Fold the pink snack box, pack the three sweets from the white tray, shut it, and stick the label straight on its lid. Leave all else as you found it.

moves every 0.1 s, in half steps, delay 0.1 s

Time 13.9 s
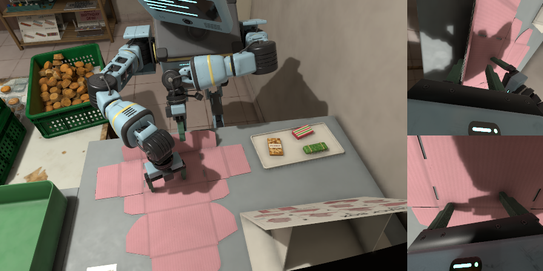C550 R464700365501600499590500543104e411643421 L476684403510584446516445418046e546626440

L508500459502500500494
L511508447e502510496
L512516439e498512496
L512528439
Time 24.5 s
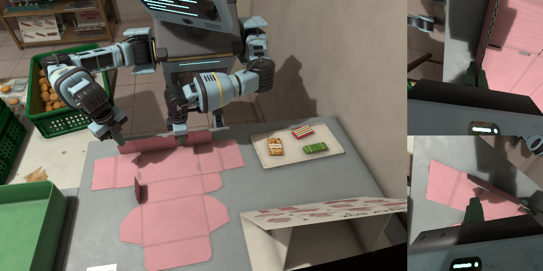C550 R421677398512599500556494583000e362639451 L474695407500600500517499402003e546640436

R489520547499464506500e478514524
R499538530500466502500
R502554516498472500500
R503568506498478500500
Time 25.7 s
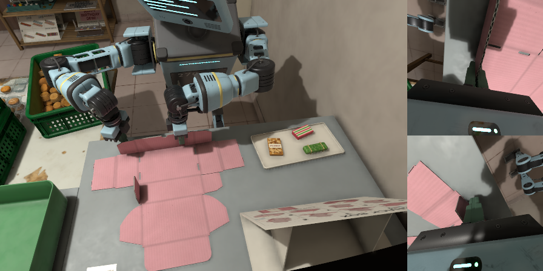C550 R420694401509600501514498599000e359646453 L474695407500600499517499402003e546640436

R509500451496464500500e525490470
R523500450496464500500e532488465
R537500455498468500500e538496458
R550498463498478500500e542494458
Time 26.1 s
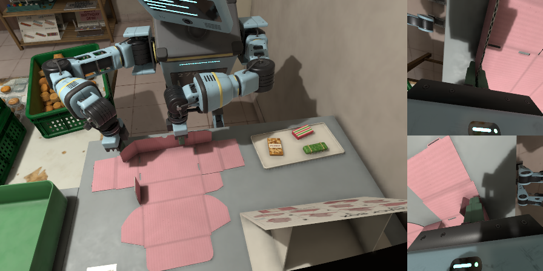C550 R423694392509600501490500600000e366644445 L474695407500600499518499402003e546640436

R557500475498490500500
R561500494
R563498510
R558500528
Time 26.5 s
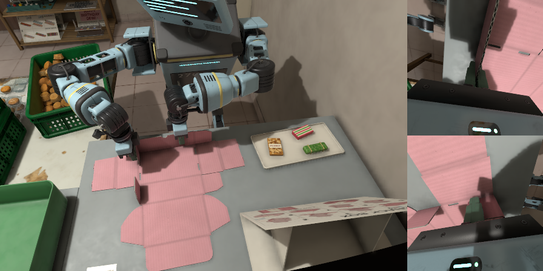C550 R436694388509600501483501599000e374643438 L474695407500600500518499402003e546641436

R547500537
R527500527
R505494509500500498500
R479464490493500493500e478488520
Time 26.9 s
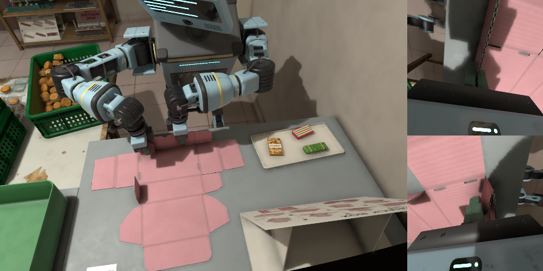C550 R444694394509600501483501599000e375643437 L474695407500600499517499401003e546641436

R456432480483502488500e458480540
R438426494478504482500
R430440513474506475500
R431464531472508475500
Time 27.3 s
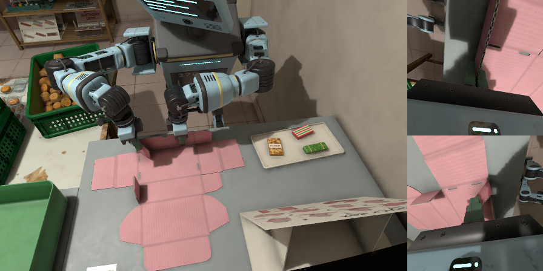C550 R434681393520597487486516598000e362642451 L474695407500600500517500401003e546640436

R435488544470508477500 L500500500
R443506551470508477500 L500486500
R447518551472508479500 L500468500
R458544536474510483500 L500456500
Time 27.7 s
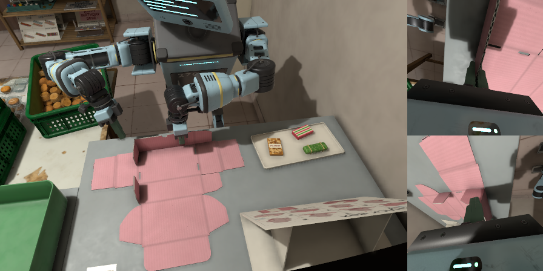C550 R420679403534587464497539592000e346651478 L474693407500600500517500401003e546639436

R474570518473510489500 L500456500
R488580501480506494500 L500458498
R497572490490502497500 L500462498e497472508
R501544490 L500478498e497478506
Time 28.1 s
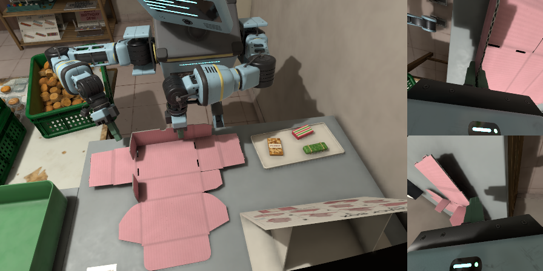C550 R415693405538577448505554584000e343656491 L474684408500600500517500401003e545634438

R501514494 L500492500e498498500
R502500478 Le500506498
R506500460
R509500453
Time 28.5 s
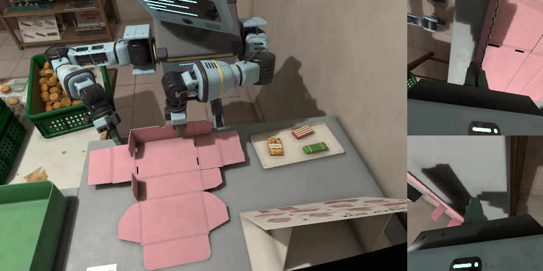C550 R416697401538576448505555584000e344656487 L474682408500600500517500401003e545634438

R508500455
R507500473
R503500490
hold
